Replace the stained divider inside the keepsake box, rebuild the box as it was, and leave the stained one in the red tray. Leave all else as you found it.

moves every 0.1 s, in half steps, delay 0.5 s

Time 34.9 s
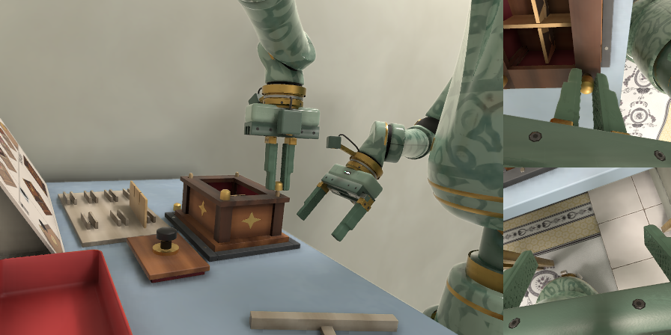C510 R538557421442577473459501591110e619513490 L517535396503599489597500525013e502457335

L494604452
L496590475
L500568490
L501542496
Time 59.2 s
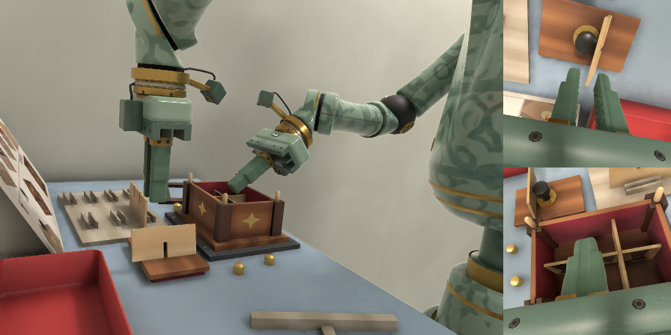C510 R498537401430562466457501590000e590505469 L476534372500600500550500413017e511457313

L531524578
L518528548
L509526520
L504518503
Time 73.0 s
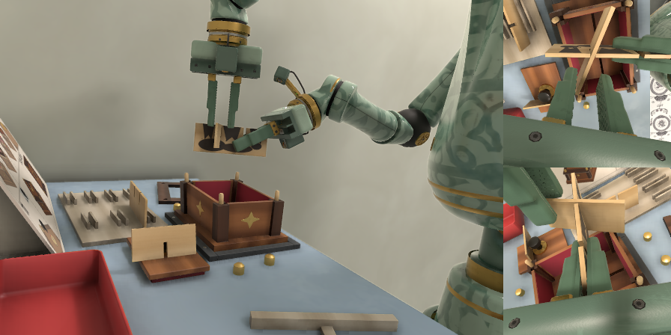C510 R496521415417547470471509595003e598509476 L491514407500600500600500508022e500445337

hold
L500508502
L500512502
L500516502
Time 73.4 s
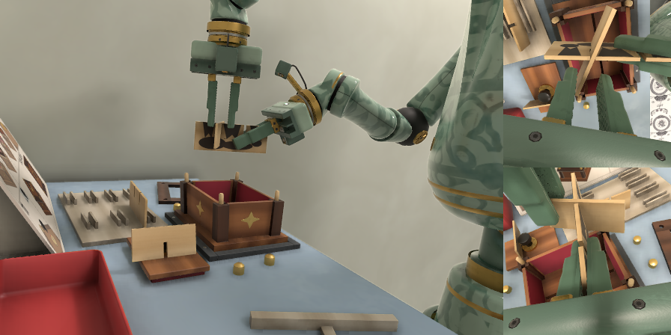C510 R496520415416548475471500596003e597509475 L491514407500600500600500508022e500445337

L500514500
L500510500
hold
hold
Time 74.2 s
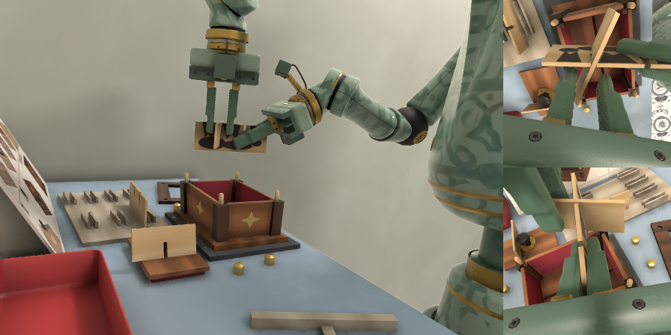C510 R496520415416548475471500596003e597509475 L491517408500600500600500509022e500447338

hold
hold
L500492500
L500482500
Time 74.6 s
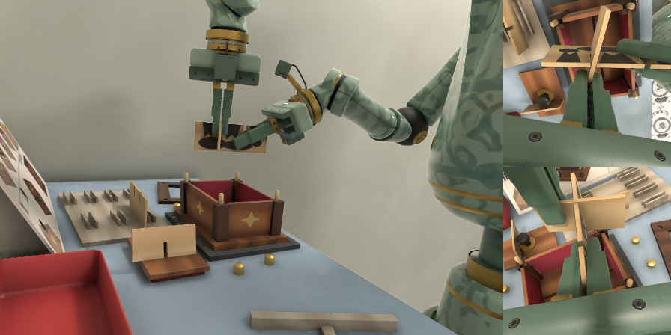C510 R496520415416548475471500596003e597509475 L491517408500600501600500509003e500447337

L502474500
L502472500
L500462500
L500456500
L500458500
L500466500
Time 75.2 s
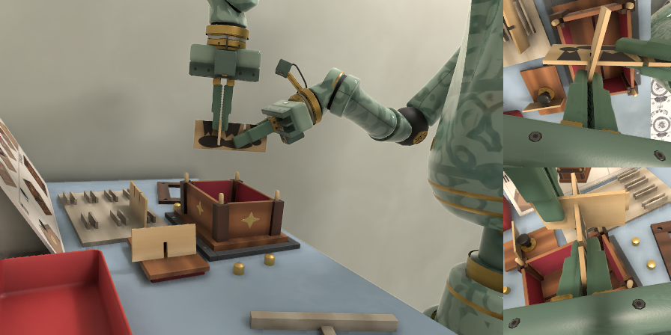C510 R496519415416547475471500596003e597509475 L491514408500600500600500508003e500445337

L500480500
hold
hold
hold
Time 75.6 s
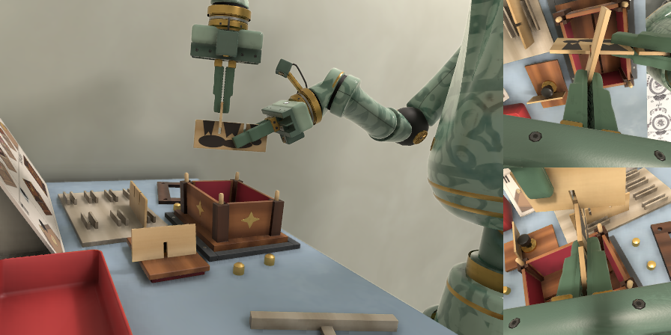C510 R496519415416547475471500596003e597509475 L491507408500600501600500508003e500442337

L502488498
L502476490500506500500
L498486463500524500500
L495514434500546500500
L484544412500562500500
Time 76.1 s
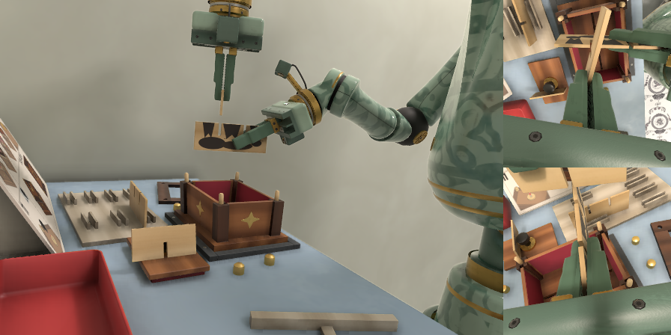C510 R496520415416548475471500596003e597509475 L490503408500600501600500509003e500440336

L473566406500572500500
L462576412500574500500
L449580418500576502500e527532450
L433578430500576502500
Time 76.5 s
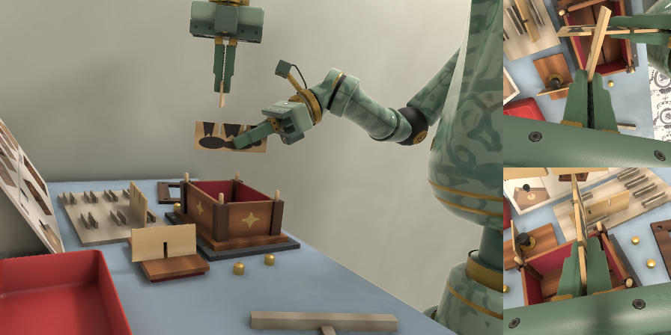C510 R496520416416548475471500596003e597509475 L490500403500600501600500497003e501439333

L425580441500572502500
L436588457500556502500
L454592472500538502500
L476574488500520502500
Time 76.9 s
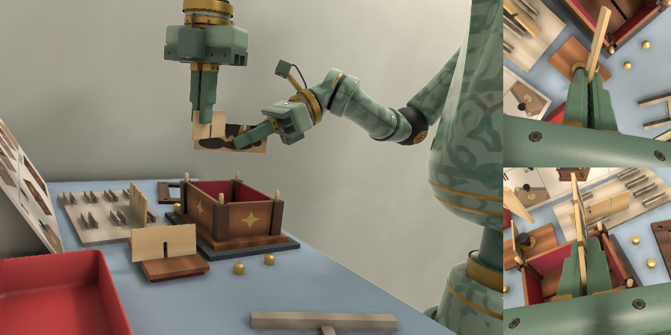C510 R496520415416548475471500596003e597509475 L482515383501600501582500443003e508449316

L490548498502508502500
L500524502
hold
L502502502500500500500
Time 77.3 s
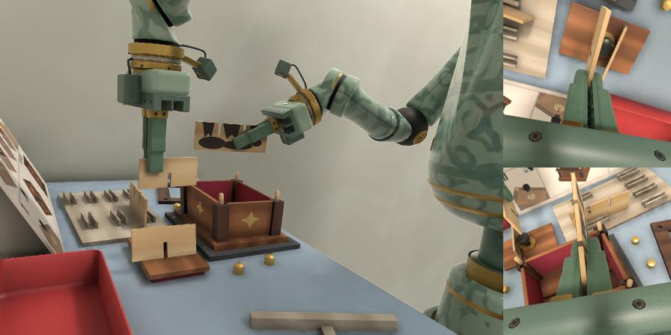C510 R496520415416548475471500596003e597509475 L471531373502600501555500417003e509454315

hold
L500502502
L500510500
L500522500
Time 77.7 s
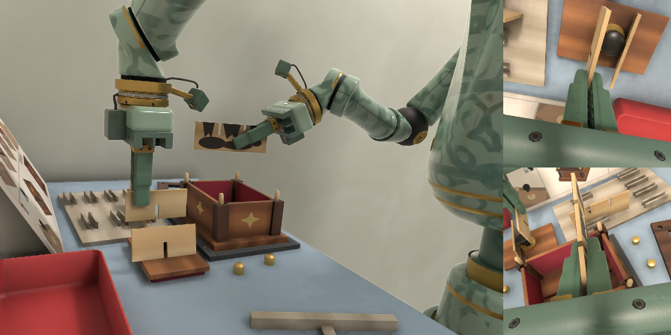C510 R496520415416548475471500596003e597509475 L468539372501600501550501413003e509459317

L500538500
L500548500
L500542500
L502530500500500500510
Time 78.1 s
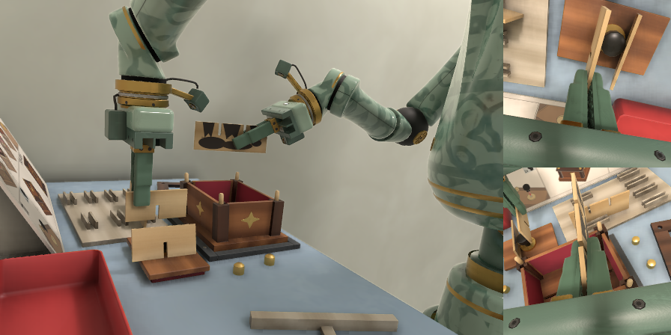C510 R496520415416548475471500596003e597509475 L468540372501600501550500413003e509459318

L500516500
hold
hold
L502500500
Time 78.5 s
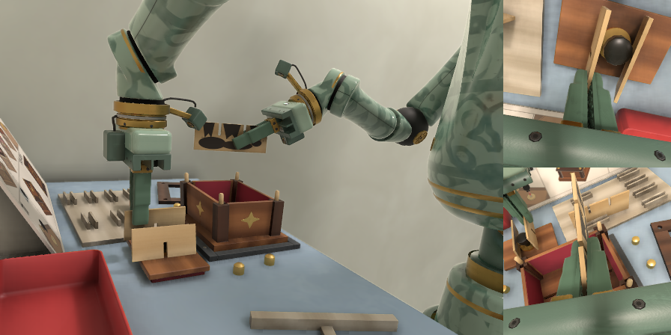C510 R496520415416548475471500596003e597509475 L468548372501600501550500413003e508463320

L503500496
L505500495
L505502493
L505502493
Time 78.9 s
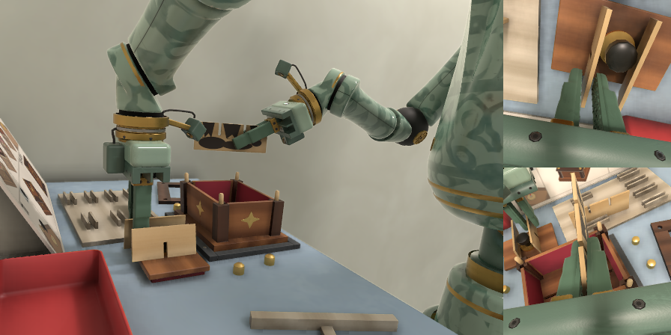C510 R496520415416548475471500596003e597509475 L468550372501600501550500413013e508464321

L503502494
hold
hold
L500490500
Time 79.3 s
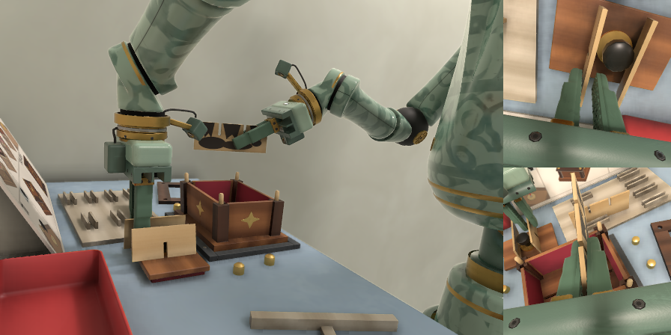C510 R496520415416548475471500596003e597509475 L469550371501600501550500413013e509464320

L502474500
L503448505
L508428513500502502515e498462486
L524420540500506500500
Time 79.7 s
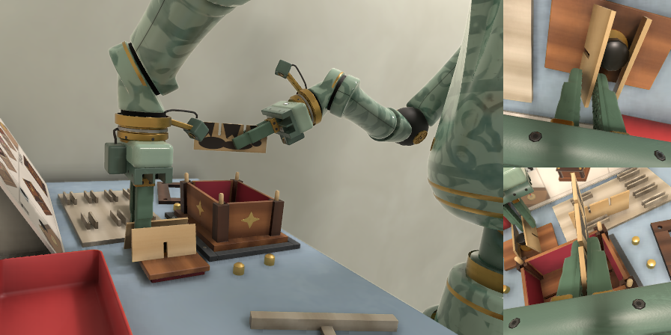C510 R496520415416548475471500596003e597509475 L469550371501600501550500413013e509464319

L542424566500510500500
L551430584500514500500
L552434588498514500500
L552434588498514500500
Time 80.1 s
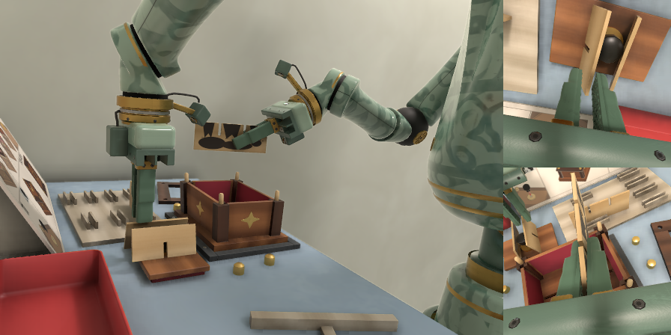C510 R496520415416548475471500596003e597509475 L470540372500600501550501413027e509459317

L554434588500512500500
L554434588500512500500
L552436586500512500500
L547448579500512500500e482464568
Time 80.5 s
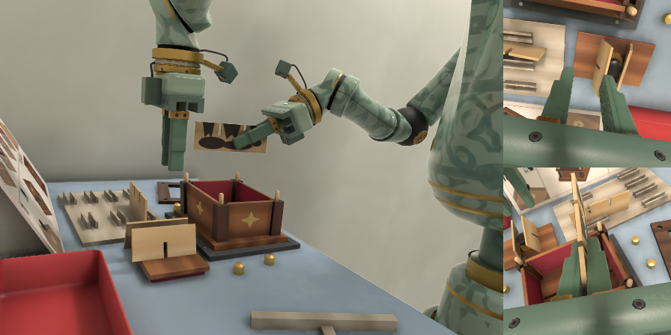C510 R496520415416548475471500596003e597509475 L479525387500600501542501409028e506454322

L542464566500510500500
L526492541500506498500
L513514518500504498500
L503518505
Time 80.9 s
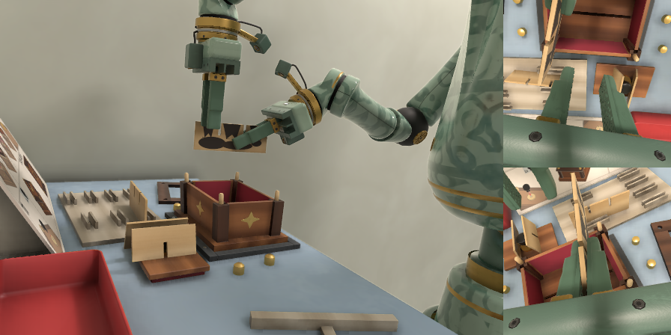C510 R496520415416548475471500596003e597509475 L490510406500600500534501406028e501449334

hold
hold
hold
L500510500
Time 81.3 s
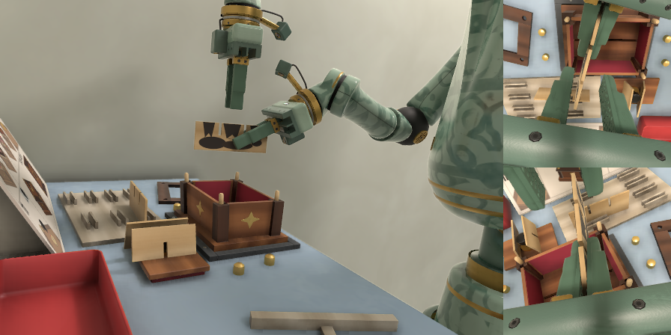C510 R496520416416548475471500596003e597509475 L495507415500600500529500404028e499446343

L500522500
L500530500
L500534498
L500532500
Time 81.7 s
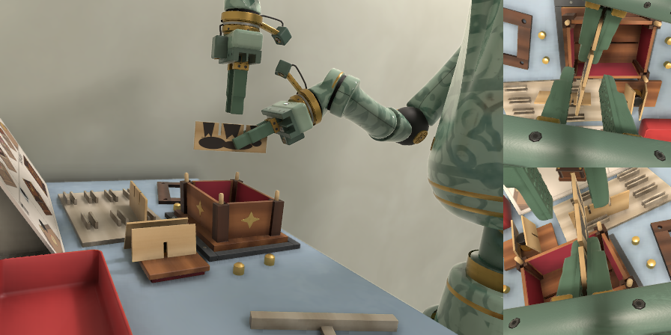C510 R496520415416548475471500596003e597508475 L496508415500600500529500404028e499446343

L500526500
L500514500
hold
hold
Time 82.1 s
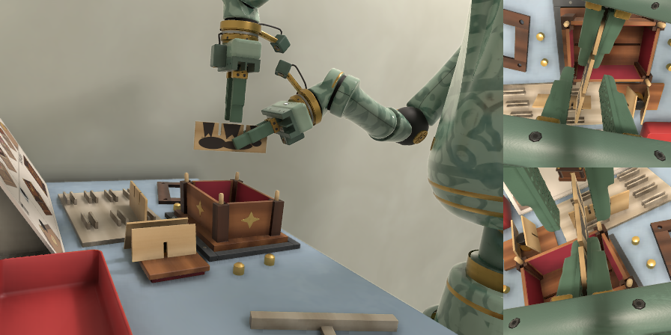C510 R496520416416548475471500596003e597508475 L495513415500600500529500404028e499449344

L502502500500500500472
hold
hold
hold
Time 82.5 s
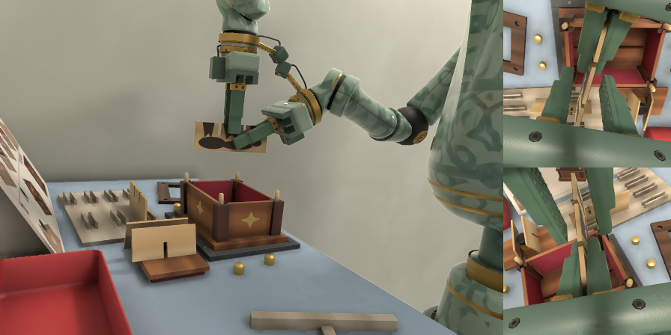C510 R496520415416548475471500596003e597508475 L495516415500600500529500404028e499451344

hold
hold
R500502498500500500523
hold
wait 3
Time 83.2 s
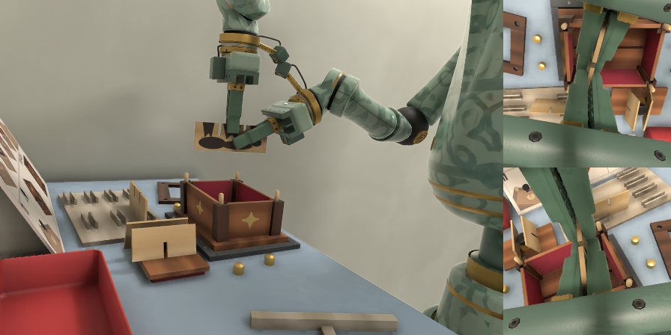C510 R496520416416548475471500596003e597509475 L495516415500600500529500404002e499451344

hold
R508498503 L492502497
R519492505 L479502492
R537482510 L456496486
R554470515 L429488478
R570462520 L426482457498488500500
R573458523500498500500e539510533 L449478429494466499500
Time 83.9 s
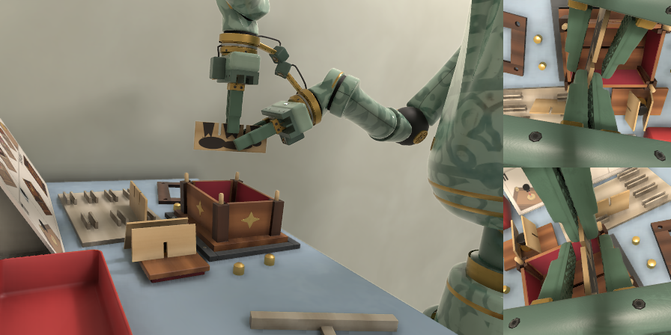C510 R496520415416548475471500596026e597509475 L495516415500600500529500404002e499451344

R548476528502492498500e520494548 L474492402490446496500
R500510536503480494500 L483516384491436494500
R451542540504470490500 L483540375489430492500
R418560543504466489500 L481546375490428490500
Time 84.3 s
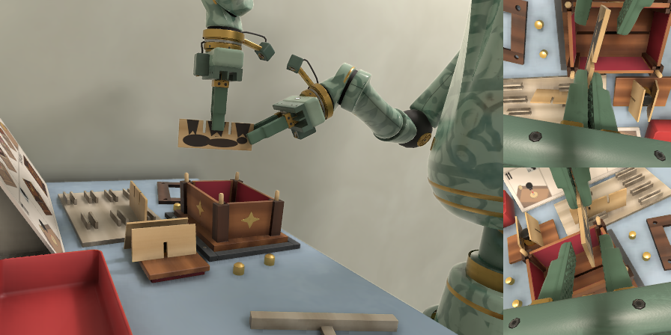C510 R505515418416548475471500596026e604511479 L484515412501600500529500404002e500450341

R404568543504466489500 L483546375492428488500
R400568542504466490500 L484544376494428489500
R406564541506468491500e413422498 L486544376494428489500
R412556542505472493500e421442464 L484544378496428487500
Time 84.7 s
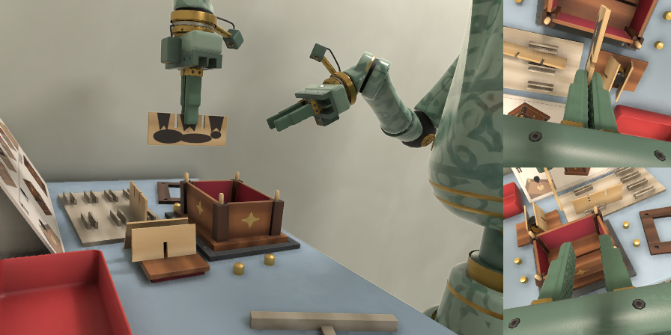C510 R512512423419550470465499594026e606509487 L479514394503600496558495419002e502448330

R430544533505478495500e438468445 L484544380498428488500
R452530520503486496500e456484446 L484542380500430488500
R476520510502492498500 L485542386502432488500
R489508504 L485538396502438490500
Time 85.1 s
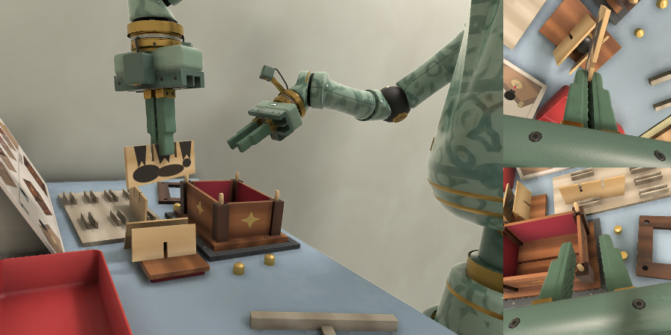C510 R494525431432557453443500582026e591494497 L475523368514599495590485459002e509450315

L488530417501450492500
L491520444501466494500
L495512471502480498500
L498506489
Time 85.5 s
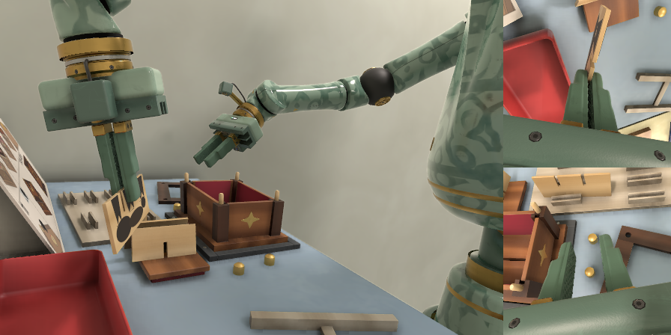C510 R479534438443561445430500572026e579486488 L472532343524597503597476509002e515451306

hold
hold
L502514500
L504530501
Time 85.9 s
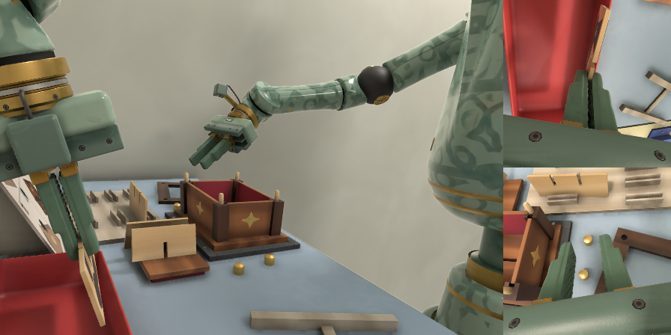C510 R478535438444561444430500571026e577486486 L469538325527595514585469543002e517454303

L504546503
L502550502
L500540500
L500528500498500502516e492504511
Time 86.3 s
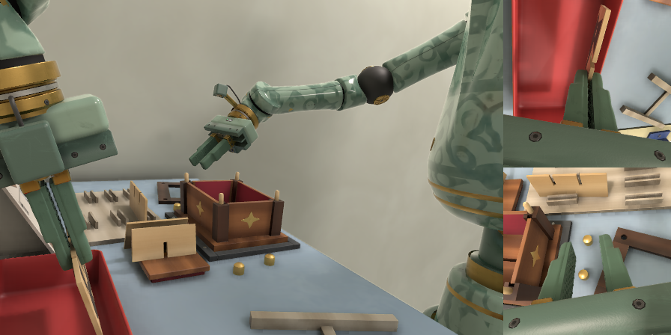C510 R478535438444561445430500571026e577486486 L469539324527595516583469546002e518454303

L496516497497500506500
L490510496494500509500
L484512489491500517500
L478518486486500524500
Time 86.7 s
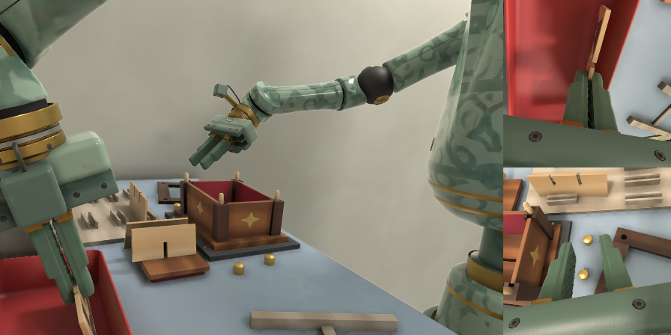C510 R478535438444562445430500571026e577486486 L469547324527595516583469546002e516458306

L478522486485500528500
L482524489485498528500
L489522494488500522500
L494518497493500515500
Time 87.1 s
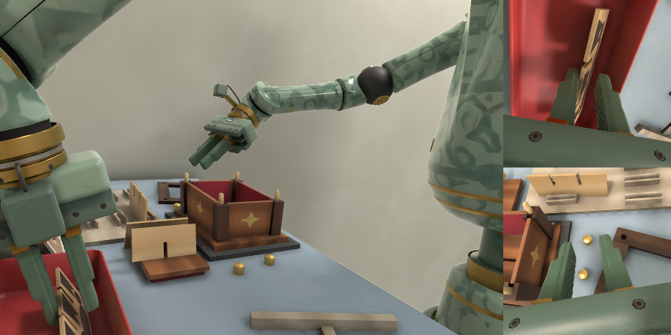C510 R478535438444561445430500571026e577486486 L467551323521597512585476547018e516458306

L496512497
L498504498
hold
hold
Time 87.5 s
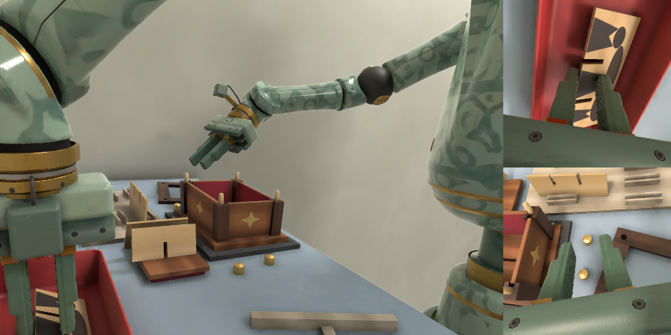C510 R478535438444561445430500571026e577486486 L463555321503600502588497548018e518457304

L500502500498500500509
hold
L502502500500500500500
hold
hold
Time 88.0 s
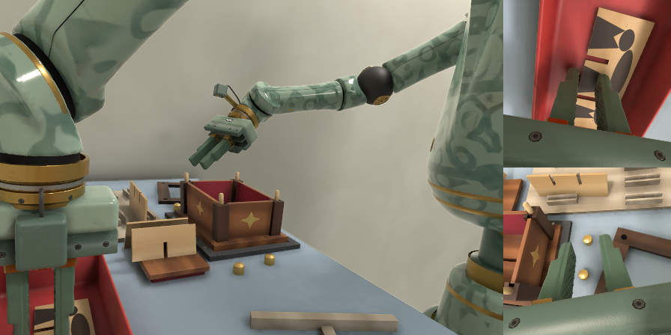C510 R478535438444561445430500571026e577486486 L463556321500600501588500548018e518457303

hold
L500488500
L500472502
L506450515
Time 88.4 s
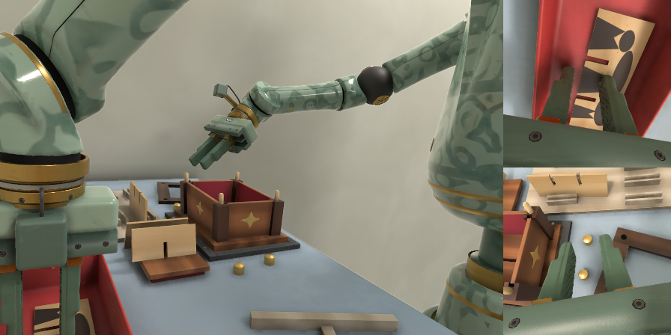C510 R478535438444561445430500571026e577486486 L463556321500600500588500548027e518457303

L510438534
L521450570
L529472602
L534484621
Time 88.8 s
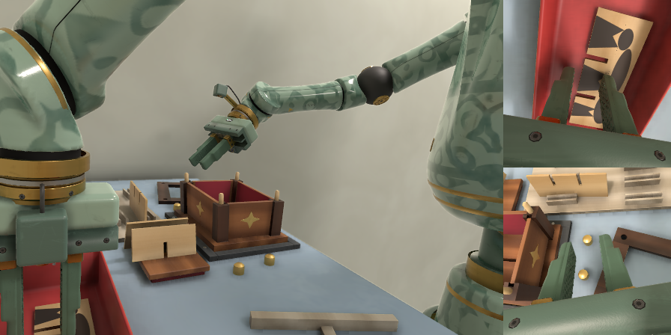C510 R478535438444561445430500571026e577486486 L463553321500600500588500548027e519456302

L534486623e472494532
L536486622
L536486622500498498500
L537486620
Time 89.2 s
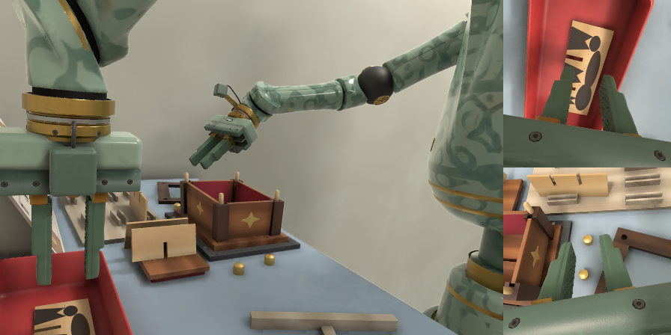C510 R478535438444561445430500571026e577486486 L467543334499600500588500548027e520452300

L534486621
L534486621
L535486619
L532486609
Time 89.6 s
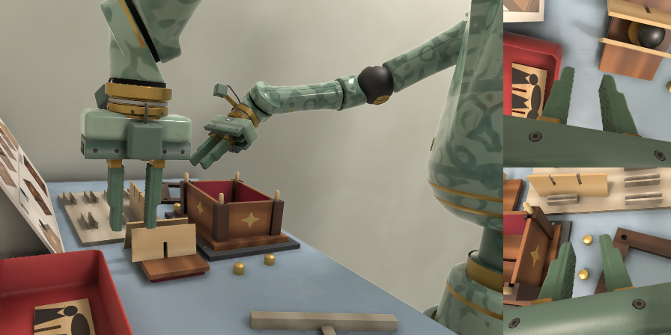C510 R478535438444561445430500571026e577486486 L474540359500600500587500549027e513452308

L529488594500498500500e474494573
L521492568
L513496541
L505500517
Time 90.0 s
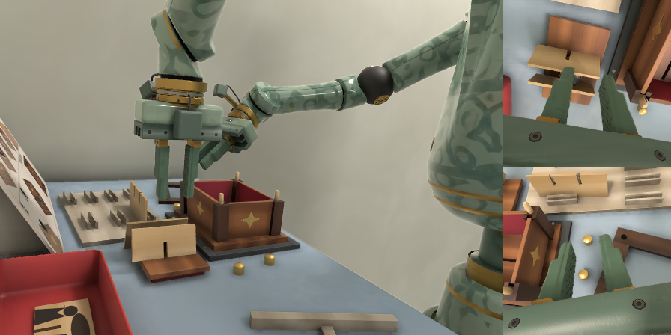C510 R478535438444561445430500571026e577486486 L481537385500600500587500549027e505454323

hold
hold
hold
L502512500
